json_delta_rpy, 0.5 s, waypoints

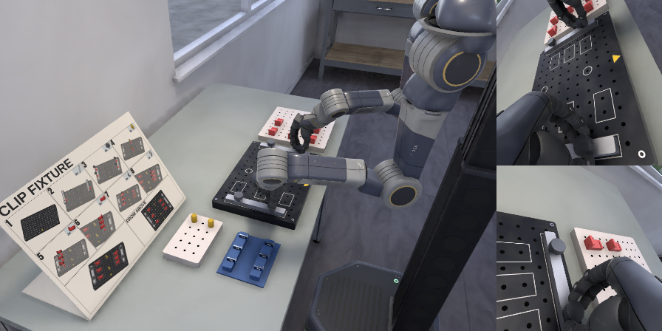R 386 -65 35, 0 1 -100, 76 -65 0, 18, tips 14 29 124, 24 63 125, 6 62 125, -11 43 56, -22 42 51. L 389 236 34, 0 1 -100, -34 94 1, 18, tips 15 -30 124, 24 -63 125, 6 -63 125, -10 -43 56, -22 -42 51. Base. Camera 196 962 709, 28 -76 -59, -94 -35 1

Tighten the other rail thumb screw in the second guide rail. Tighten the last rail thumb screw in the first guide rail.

{"right": {"position": {"x": 1.3, "y": -0.4, "z": 0.2}, "rotation": {"roll": -0.5, "pitch": 0.4, "yaw": -7.3}, "grip": 0.24, "thumb": {"thumb_x": 0.1, "thumb_y": -2.5, "thumb_z": 0.0}, "index": {"index_x": 0.0, "index_y": 3.5, "index_z": 0.2}, "middle": {"middle_x": 0.0, "middle_y": 2.8, "middle_z": 0.3}, "ring": {"ring_x": -0.2, "ring_y": 0.2, "ring_z": -0.2}, "little": {"little_x": 0.8, "little_y": -0.8, "little_z": 0.6}}, "left": {"rotation": {"roll": -0.6, "pitch": 0.0, "yaw": -7.5}, "grip": 0.24, "thumb": {"thumb_x": 0.2, "thumb_y": 3.1, "thumb_z": 0.0}, "index": {"index_x": 0.0, "index_y": -3.2, "index_z": 0.2}, "middle": {"middle_x": 0.0, "middle_y": -3.1, "middle_z": 0.1}, "ring": {"ring_x": -0.2, "ring_y": 0.3, "ring_z": 0.0}, "little": {"little_x": 0.4, "little_y": 0.0, "little_z": 0.0}}, "base": {"forward": -0.2, "left": 0.0, "turn_left": 0.0}}
